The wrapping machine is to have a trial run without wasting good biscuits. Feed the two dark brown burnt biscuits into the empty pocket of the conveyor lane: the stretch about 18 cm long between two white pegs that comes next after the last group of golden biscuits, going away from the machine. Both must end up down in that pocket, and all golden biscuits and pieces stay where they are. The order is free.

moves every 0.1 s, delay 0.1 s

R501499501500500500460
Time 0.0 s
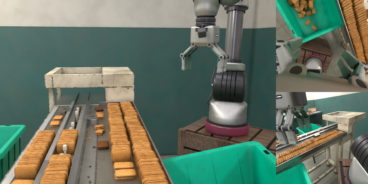C512 R555531481501600500420501560112

R496501500500501500460
R488504500500504500460
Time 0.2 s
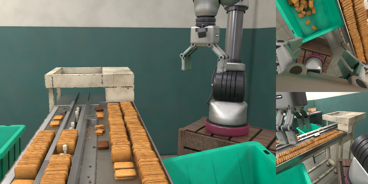C512 R555531481501600500420501560112

R478508499500507500500
R470512499500509501461
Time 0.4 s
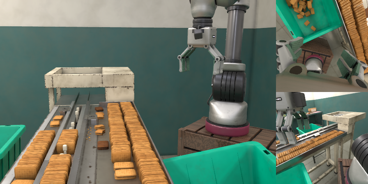C512 R552533481501600500423501563101

R462516498500510501500
R456518497500512501500
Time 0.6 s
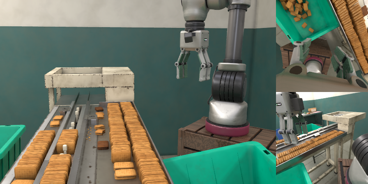C512 R545536480501600500427501568072

R452520497500513501500
R451520497500514501500
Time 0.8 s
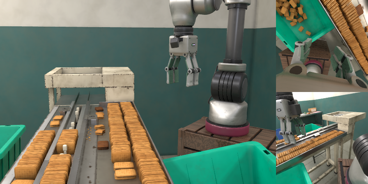C512 R535540479502600500433501575070

R451520497500514501500
R451520497500514502500
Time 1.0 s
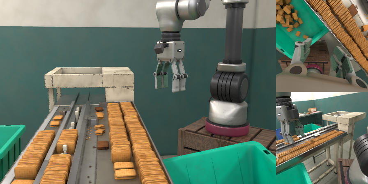C512 R525545478502600500441501581070

R451520497500514502500
R452520497500513501500
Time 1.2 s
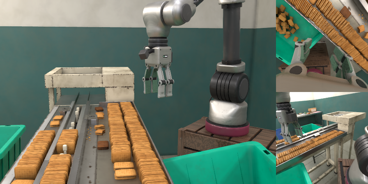C512 R515549477501600500450501586070

R452520496500513501500
R451520496500514502500
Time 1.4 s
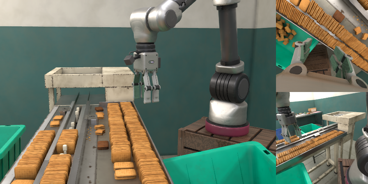C512 R505553476502600500458501591070

R451520496501514502500
R451520496500514501500
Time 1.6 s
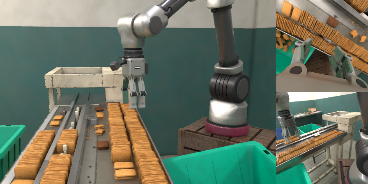C512 R494558475501600500467501594070

R454520496500513501500
R457519497500512501500
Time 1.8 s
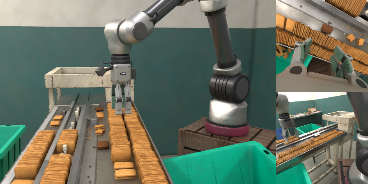C512 R484562474501600500477500597070

R465518497500508502500
R473517498
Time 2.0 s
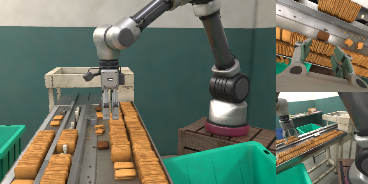C512 R475566473501600500485500599070

R483515498500501501500
R490512499
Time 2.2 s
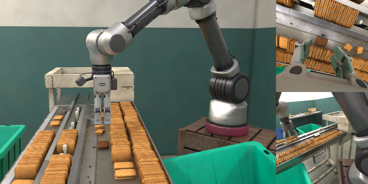C512 R470570472500600500486500599070

R496508499
R499504500
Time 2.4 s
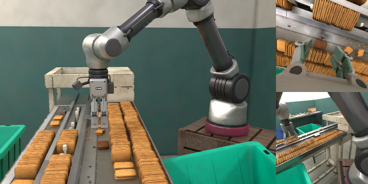C512 R468573472501600500486500599070

R501501500
hold
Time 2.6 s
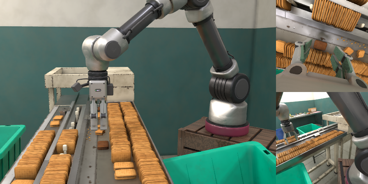C512 R468574472500600500486500599070

R502499500
hold
hold
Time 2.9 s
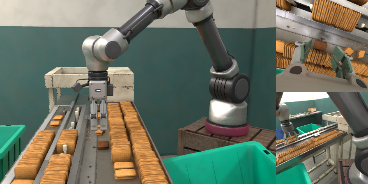C512 R468574472500600500486500599070

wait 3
R502497500
R503496500
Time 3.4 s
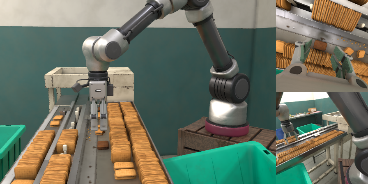C512 R468574472500600500486500599070

hold
hold
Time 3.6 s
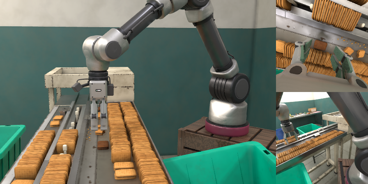C512 R468574472500600500486500599070

hold
R502505500
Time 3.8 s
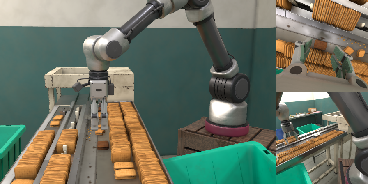C512 R469574472500600500486500599070

R503512500
R504520500
